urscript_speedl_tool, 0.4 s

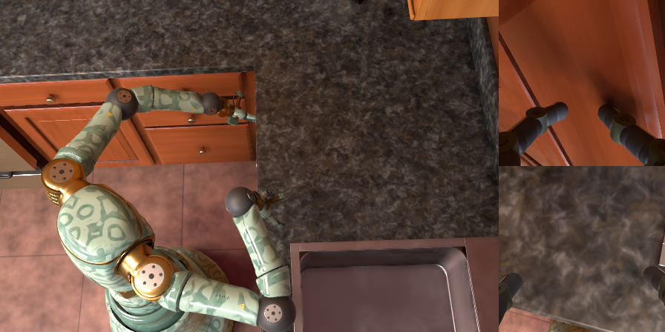R -13 1347 439, 47 87 16, 31 1 -95, 72, tips 0 -41 96, 0 41 96. L -69 1533 783, 75 66 0, 61 -69 -39, 17, tips 0 15 97, 0 -13 97. Camera 2330, -6 92 38, 100 6 0

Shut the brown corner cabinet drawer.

speedl(in_tool([-0.001, 0.000, -0.001, 0.00, 0.00, 0.00]), a=5) # right
rq_move(36) # right
set_thumb([0.000, 0.000, 0.000]) # right
set_index([0.000, 0.000, 0.000]) # right
speedl(in_tool([0.005, 0.013, 0.016, 0.00, 0.00, 0.00]), a=5) # left
rq_move(203) # left
set_thumb([0.000, -0.006, -0.002]) # left
set_index([0.000, 0.000, 0.000]) # left
